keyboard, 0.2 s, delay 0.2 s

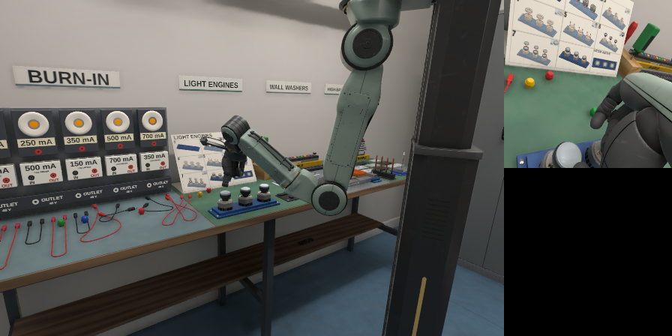R -85 312 1015, -14 99 9, 13 -7 99, 30, tips 22 22 132, 22 91 133, 8 53 90, -13 49 80. Base. Camera 1233, 0 24 97, 100 -2 0

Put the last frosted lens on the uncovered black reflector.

> d4 r12 s2 i1 j2 z8
